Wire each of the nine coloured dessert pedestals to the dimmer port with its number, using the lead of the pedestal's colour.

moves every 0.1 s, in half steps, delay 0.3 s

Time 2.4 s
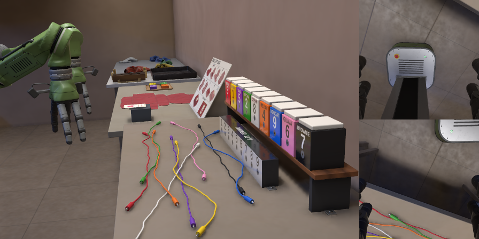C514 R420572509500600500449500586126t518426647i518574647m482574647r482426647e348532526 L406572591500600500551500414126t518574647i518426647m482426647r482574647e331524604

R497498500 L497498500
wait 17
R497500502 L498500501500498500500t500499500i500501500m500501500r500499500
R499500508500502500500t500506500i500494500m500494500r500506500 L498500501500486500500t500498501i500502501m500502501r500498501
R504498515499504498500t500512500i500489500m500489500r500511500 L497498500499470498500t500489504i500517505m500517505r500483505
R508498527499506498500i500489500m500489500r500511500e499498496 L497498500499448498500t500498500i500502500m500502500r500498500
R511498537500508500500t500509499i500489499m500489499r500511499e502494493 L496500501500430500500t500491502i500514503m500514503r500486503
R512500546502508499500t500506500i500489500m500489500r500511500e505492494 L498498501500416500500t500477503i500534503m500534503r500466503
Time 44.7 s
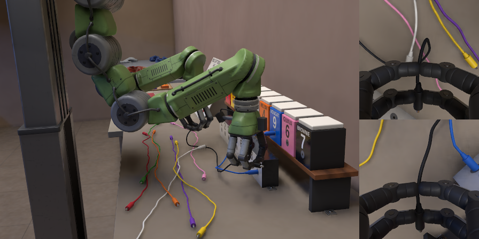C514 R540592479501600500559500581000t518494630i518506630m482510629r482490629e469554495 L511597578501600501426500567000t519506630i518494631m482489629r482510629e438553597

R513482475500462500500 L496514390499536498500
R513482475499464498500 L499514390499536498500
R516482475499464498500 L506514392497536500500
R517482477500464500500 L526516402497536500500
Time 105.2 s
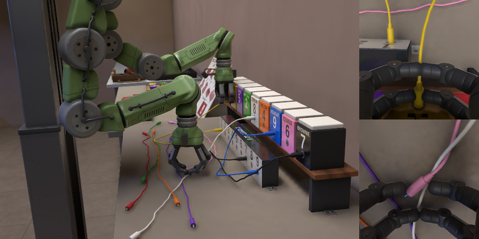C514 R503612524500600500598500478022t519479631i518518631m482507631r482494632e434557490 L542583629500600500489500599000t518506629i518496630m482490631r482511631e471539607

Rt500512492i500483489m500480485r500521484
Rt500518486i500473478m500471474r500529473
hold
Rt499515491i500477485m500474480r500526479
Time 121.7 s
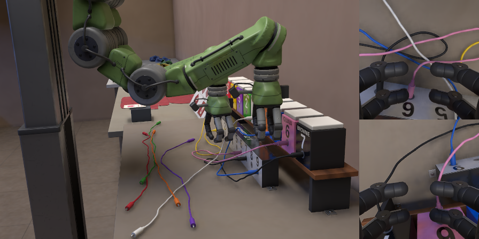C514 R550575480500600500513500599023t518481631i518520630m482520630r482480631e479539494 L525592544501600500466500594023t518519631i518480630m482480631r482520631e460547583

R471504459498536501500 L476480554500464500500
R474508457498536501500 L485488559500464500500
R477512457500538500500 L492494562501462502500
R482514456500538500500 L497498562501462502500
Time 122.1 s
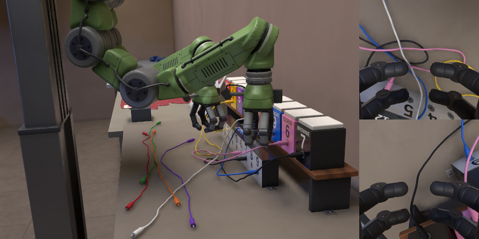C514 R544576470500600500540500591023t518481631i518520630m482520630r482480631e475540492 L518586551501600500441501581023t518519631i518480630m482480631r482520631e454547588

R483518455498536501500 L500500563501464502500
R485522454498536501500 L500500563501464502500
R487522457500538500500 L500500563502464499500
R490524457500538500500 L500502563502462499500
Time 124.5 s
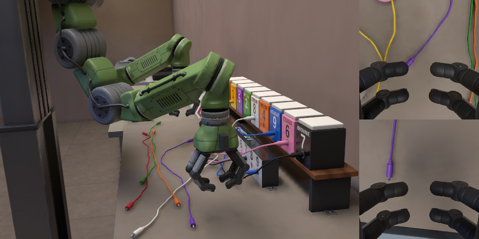C514 R511591451500600500596500528023t518481631i518520630m482520630r482480631e450549493 L494586602501600500401501511023t518519631i518480630m482480631r482520631e422549607

hold
hold
hold
hold
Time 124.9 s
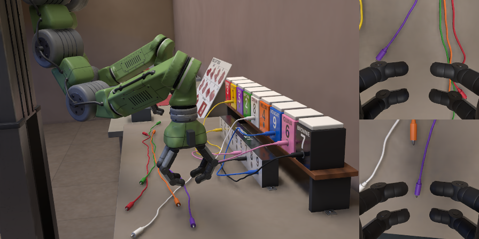C514 R501591455500600500596500527023t518481631i518520630m482520630r482480631e442549497 L486586606501600500401501512023t518519631i518480630m482480631r482520631e415549612

hold
hold
hold
hold
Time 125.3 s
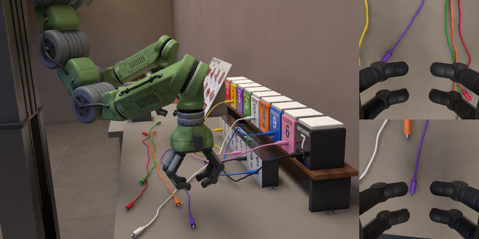C514 R503592454500600501596500528023t518481631i518520630m482520630r482480631e442549497 L488586605500600500401500512023t518519631i518480630m482480631r482520631e415549611

hold
hold
R498498497500504500500 L504500499500508500500
R495496494500510500500 L509502498500516500500
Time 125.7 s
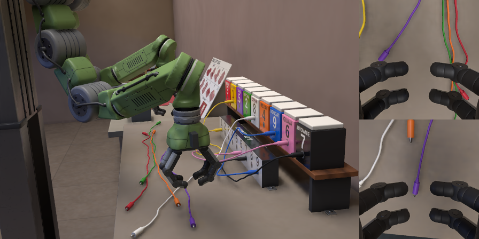C514 R503592454500600501596500527023t518481631i518520630m482520630r482480631e442549497 L487586605500600500401500512023t518519631i518480630m482480631r482520631e415549612

R494496489500518500500 L518506497500524500500
R496498485499522498500 L526508498499532498500
R497500487499518498500 L533510497499538498500
R498500491500512500500 L533510497500538500500
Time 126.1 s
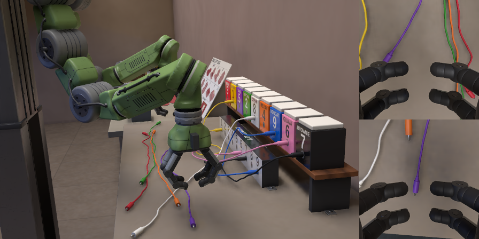C514 R503592453500600501598500520023t518481631i518520630m482520630r482480631e442548496 L490587605500600500403500523023t518519631i518480630m482480631r482520631e417549611

R498498497500506500500 L533510497500538500500
L532510499500538500500
L532510499499538498500
L530508500499536498500
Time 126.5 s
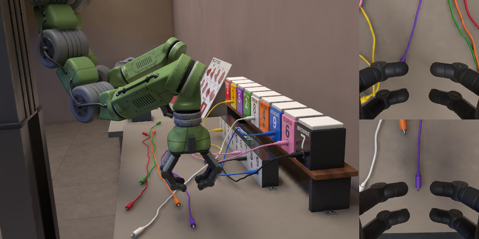C514 R503592450500600501599500511023t518481631i518520630m482520630r482480631e443548495 L497589604499600500413499549023t518519631i518480630m482480631r482520631e424549611

R498498501 L523506500500528497500
L516504501502520499500
L507500500500510500500
hold
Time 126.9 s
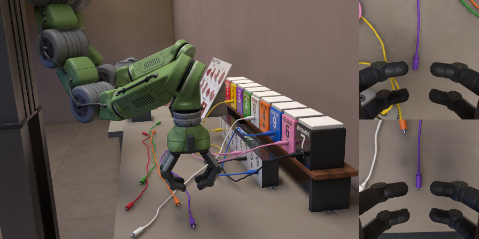C514 R502592450500600500599500511023t518481631i518520630m482520630r482480631e443548495 L504591603500600500428500569023t518519631i518480630m482480631r482520631e429548610

L498498501499500498500
hold
hold
hold
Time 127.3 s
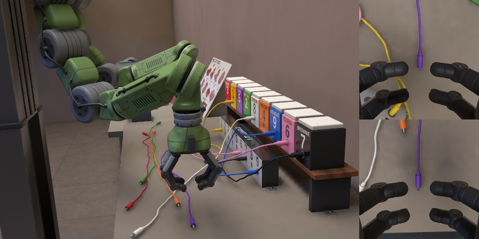C514 R503592450500600500599500511023t518481631i518520630m482520630r482480631e443548495 L505592603500600500431500573023t518519631i518480630m482480631r482520631e430547610

hold
R498516507500502500500 L494518499
R497536512 L489538496
R495556516 L485558494e480508500
R495570516 L484570492500498500500
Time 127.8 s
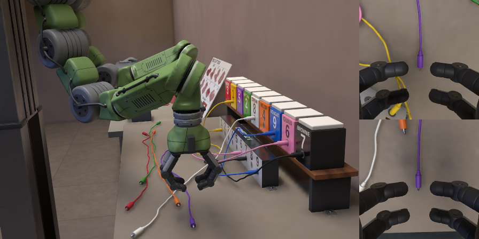C514 R503593451500600501599500510023t518481631i518520630m482520630r482480631e442549495 L505593603500600500431500573023t518519631i518480630m482480631r482520631e430548610

R497572512 L486572495
R499562508t500502500i500498500m500498500r500503500 L490566497t500498500i500503500m500503500r500497500
R498544504t500504500i500495500m500495500r500505500 L497546500t500496500i500505500m500505500r500495500
R497526502t500504500r500505500 L498526501m500505500r500494500
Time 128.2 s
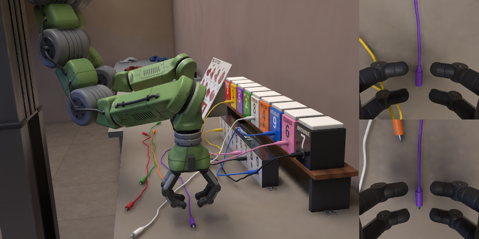C514 R502607454500600501600500510023t518481631i518520630m482520630r482480631e440551498 L502607601499600500431499572023t518519631i518480630m482480631r482520631e426550610

Rt500504500i500495500m500495500r500505500 L497510502t500496500i500505500m500505500r500494500
Rt500503500i500495500m500495500r500505500 Lt500497500i500505500m500505500r500494500
Rt500503500m500495500r500505500 Lt500497500i500505500m500505500r500495500
R498498501t500503500i500495500m500495500r500505500 L498500501t500497500i500505500m500502500r500498500
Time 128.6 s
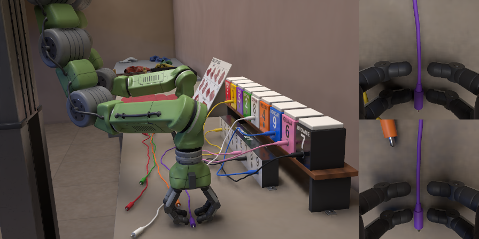C514 R502614454500600501600500510015t518485631i518515630m482515630r482485630e439552499 L502614601500600500431500572014t518515631i518485630m482485630r482515631e425551610

Rt500504500i500495500m500501500r500500499 Lt500496500i500505500m500499500r500500499
Rt500504500r500500499 Lt500496500i500505500
R498500501t500504499i500495500m500501499 Lt500496500i500505500
Rt500504500i500495500 Lt500496500i500505500
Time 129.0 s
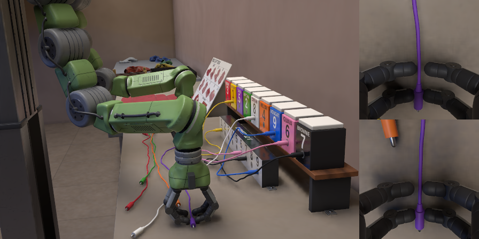C514 R502614454500600500600500510006t518489631i518510630m482513631r482488631e439552499 L502614601500600500431500572005t518511631i518491631m482487631r482512631e425551610

Rt500504500i500495500 Lt500496500i500505500
Rt500504500i500495500 Lt500495499i500506499
Rt500500499i500498499 Lt500496496i500507495m500507496r500494497
Rt500508493i500486491m500487493r500513493 Lt500488491i500519486m500519488r500482489
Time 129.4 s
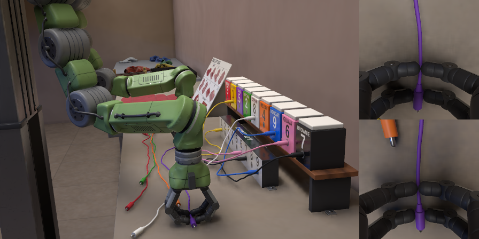C514 R502614454500600501600500510000t518492631i518507631m482514630r482487630e439552499 L502614601500600500431500572000t518509632i518493632m482486631r482513630e425551610

Rt500516487i500476480m500476484r500523484 Lt500481484i500528475m500528479r500473480
Rt500521482i500470472m500470476r500529476 Lt500479483i500530473m500529477r500472477
Ri500471473m500472478r500528477 Lt500480484i500529474m500528478r500472478
Ri500471474m500473479r500528478 Lm500528479
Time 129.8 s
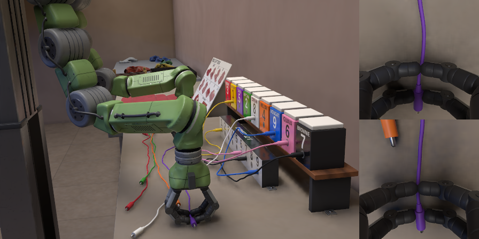C514 R502614454500600501600500510000t518492631i518506630m482511629r482489629e439552499 L502614601500600500431500572000t519508630i518495630m482489629r482510629e425551610

Rt501520484 Lr500472479
hold
Ri500472475
R500488503 L498496501
R499474506 L498492501
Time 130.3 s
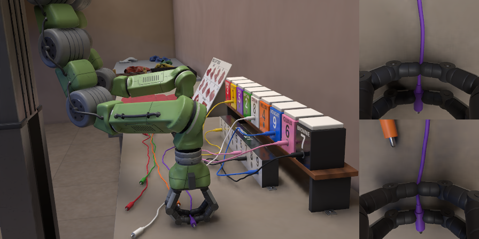C514 R502614454500600501600500510000t518494630i518505630m482510629r482490629e439552499 L502614601500600500431500572000t519506630i518495630m482490629r482510629e425552610

R501452514500490500500 L497486500
R502434526500478500500 L494480499
R511428544500470500500 L493470498500504500500
R520432563498466501500 L493462498500510500500
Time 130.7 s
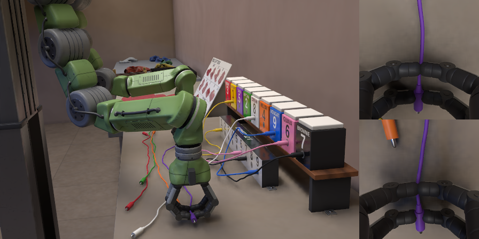C514 R502609455500600500599500512000t518494630i518505630m482510629r482490629e439552499 L502613601500600500431500572000t519506630i518495630m482490629r482510629e425551610

R528442577498464501500 L498454497500514500500
R533452583500462500500 L499450498500516500500
R534460584503462500500 L502446499500518500500
R533462586503464500500 L504446502500520500500
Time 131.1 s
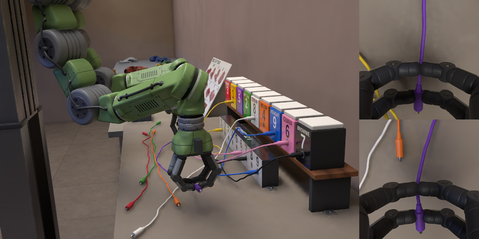C514 R506595467500600499593500536000t518494630i518505630m482510629r482490629e440551503 L501605600500600500435500576000t519506630i518495630m482490629r482510629e425550610

R530468588500464500500 L508448504500520500500
R528474592500464500500 L514448505500518500500
R524480595502464499500 L522454506500516500500
R521486597502464499500 L530462507500516500500
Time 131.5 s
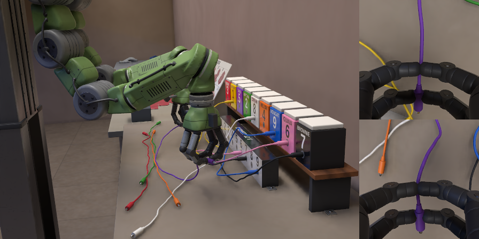C514 R514587486500600499580500560000t518494630i518505630m482510629r482490629e443549507 L503594600501600500447500585000t519506630i518495630m482490629r482510629e427547610

R518494597500462500500 L538472506500518500500
R516498596500464500500 L543478507500518500500
R514500597502464499500 L550484507502518499500
R514500597502464499500 L552488506502518499500
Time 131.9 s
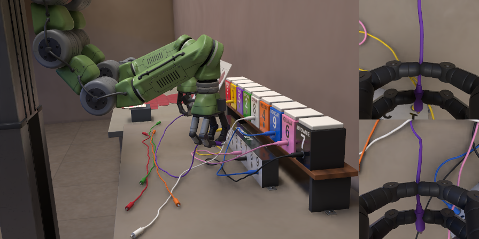C514 R518584506500600499561501580000t518494630i518505630m482510629r482490629e446547512 L509586602501600500458500591000t519506630i518495630m482490629r482510629e434543609

R513504596502464499500 L550494507500518500500
R511506597503464500500 L550496507499518498500
R514514595502464499500 L552498506500518497500
R518524589502464499500 L551498504500518497500
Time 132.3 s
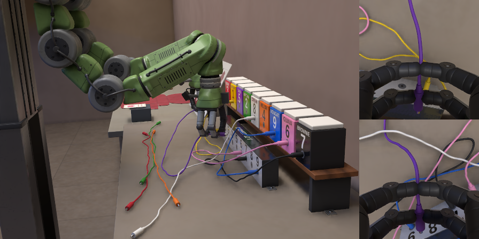C514 R522585527501600499537501593000t518494630i518505630m482510629r482490629e448547518 L520583603500600501471499596000t519506630i518495630m482490629r482510629e445539609

R519544571502464499500 L545498503500516497500
R520564550502464499500 L538500504499514498500
R516572538502468499500 L530500503499510498500
R512568536503470498500 L521498501
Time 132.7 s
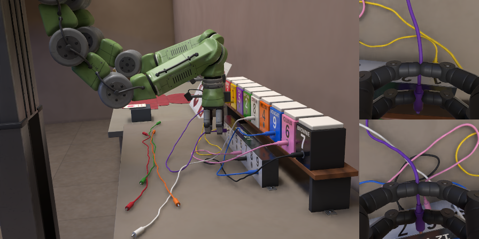C514 R526591546501600499511501599000t518494630i518505630m482510629r482490629e453546525 L532583604501600501484500599000t519506630i518495630m482490629r482510629e455535609

R505552534502480496500 L516498501502502499500
R499532526500492497500 L511498502
R498514514
R498504504502500499500 L500498500499500498500
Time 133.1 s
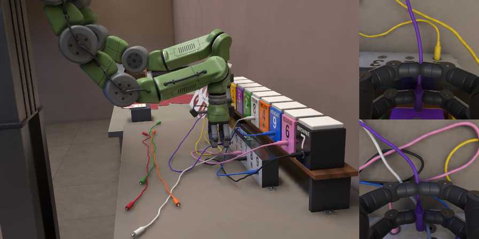C514 R529605555501600500489500599000t519494630i518505630m482510628r482490629e455546528 L537584605501600501489500599000t519506630i518495630m482490629r482510629e460532609

hold
R498500497
hold
hold
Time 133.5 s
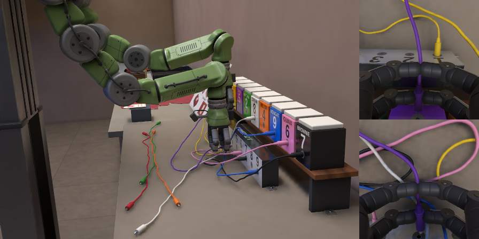C514 R529607557502600500489500599000t519494630i518505630m482510628r482490629e455546529 L539584605502600500489500599000t519506630i518495630m482490629r482510629e461531609

hold
R499500498
hold
R499498498
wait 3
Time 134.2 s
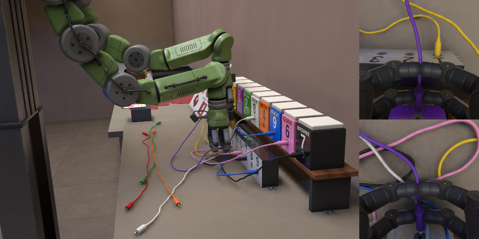C514 R529607556502600501489500599000t519494630i518505630m482510628r482490629e455546528 L539584605502600500489500599000t519506630i518495630m482490629r482510629e461531609

hold
R500500500498502501500 L500500500
R506502501500504503500 L506500501500500503500
R510504503500506503500 L511500502
R512504503 L514498502
R512502503500504500500 L511500502
R511498502 L511498502500500500500
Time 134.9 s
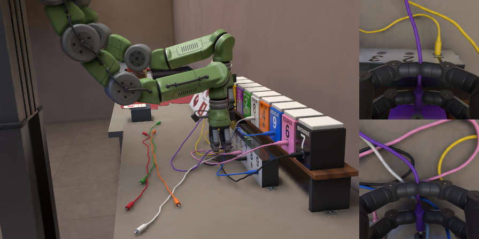C514 R530608557500600500491500600000t519494630i518505630m482510628r482490629e458545529 L540584605501600500489500599000t519506630i518495630m482490629r482510629e463530609

R510496500 L508496501
R510494500 L508494501
R514494502 L511496502
R517496502 L516498501
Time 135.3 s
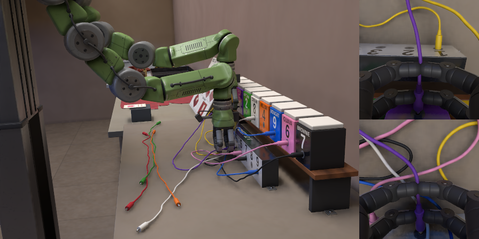C514 R532608557500600500493500600000t519494630i518505630m482510628r482490629e460543530 L543584605500600500489500599000t519506630i518495630m482490629r482510629e465528609

R518496501 L517498502
R521496501 L520496503
R521496501 L521496504
R523496500 L521498504
